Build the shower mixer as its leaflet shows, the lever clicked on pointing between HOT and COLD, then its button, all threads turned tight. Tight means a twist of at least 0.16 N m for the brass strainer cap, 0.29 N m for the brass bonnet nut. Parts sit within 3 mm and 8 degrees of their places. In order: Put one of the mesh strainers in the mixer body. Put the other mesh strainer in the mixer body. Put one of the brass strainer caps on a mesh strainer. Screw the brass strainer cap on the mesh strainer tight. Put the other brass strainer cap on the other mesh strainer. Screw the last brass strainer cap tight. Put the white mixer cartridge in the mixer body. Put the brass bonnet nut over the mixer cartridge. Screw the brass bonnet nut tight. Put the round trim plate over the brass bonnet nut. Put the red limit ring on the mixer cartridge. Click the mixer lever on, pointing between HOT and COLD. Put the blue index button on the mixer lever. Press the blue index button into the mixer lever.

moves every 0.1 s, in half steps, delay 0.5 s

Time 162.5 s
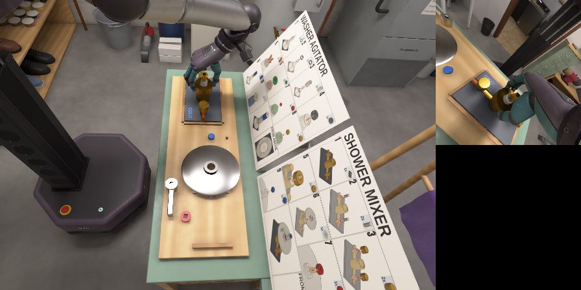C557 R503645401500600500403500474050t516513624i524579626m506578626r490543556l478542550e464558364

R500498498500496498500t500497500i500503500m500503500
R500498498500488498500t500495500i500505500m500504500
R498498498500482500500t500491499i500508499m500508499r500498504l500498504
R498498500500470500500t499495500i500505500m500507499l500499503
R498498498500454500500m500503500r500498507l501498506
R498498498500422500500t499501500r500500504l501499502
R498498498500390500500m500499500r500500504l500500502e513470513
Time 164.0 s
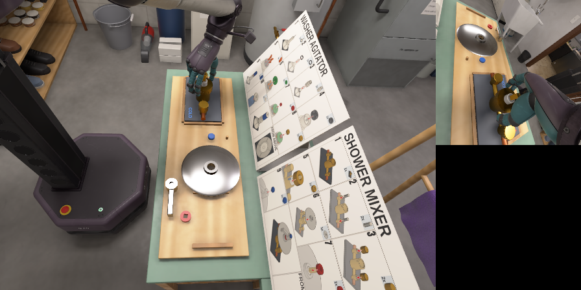C557 R503645400500600501448501414067t515506624i524588626m506588625r490541564l478540557e466551366

R494498501500348500500
R494498501500348500500e467430435
R494498501500348500500
R494498499500348500500e457444430
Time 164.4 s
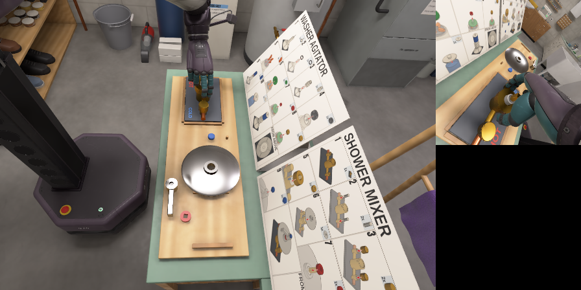C557 R504645400500600500526500403067t515506624i524588626m506588625r490540566l478539559e466540361

R496498498500346500500
R496498498502346500500
R496498496502346500500
R495498494500348500500
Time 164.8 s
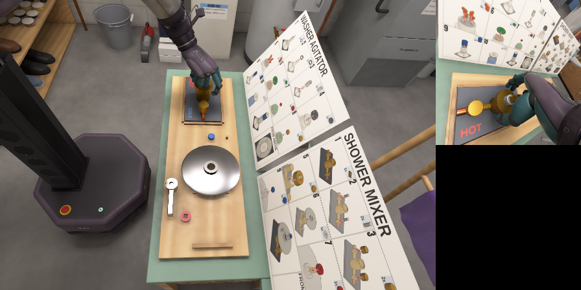C557 R504645400500600500588500452067t515506624i524588626m506588625r490540566l479539559e463528353

R495500490500348500500e469554449
R497500490500348500500e487566475
R501500490500348500500
R501498494502352500500
